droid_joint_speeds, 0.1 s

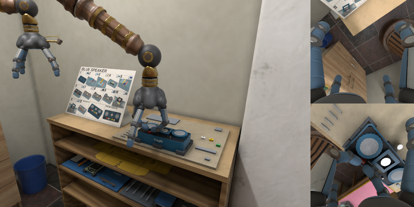R joints -41 104 123 121 96 55 -157, 550 -298 66, 0 0 -100, -21 -98 0, 12, tips 0 -16 163, 129 0 170, 0 15 162, -129 0 170. L joints 61 99 -91 116 -83 85 -35, 610 297 262, 0 0 -100, 0 -100 0, 195, tips 0 110 179, 110 0 179, 0 -110 179, -110 0 179. Torso joints 411. Camera -52 -509 373, 91 29 -29, 30 -95 1

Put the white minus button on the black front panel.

[0.12, 0.03, -0.17, -0.13, -0.26, 0.09, 0.08, 0.91, 0.000, 0.000, 0.000, 0.056, 0.000, -0.038, 0.000, 0.000, 0.000, -0.050, 0.000, -0.034, -0.01, 0.00, 0.00, -0.01, 0.00, 0.00, 0.00, 0.00, 0.000, 0.000, 0.000, 0.000, 0.000, 0.000, 0.000, 0.000, 0.000, 0.000, 0.000, 0.000, -0.001]
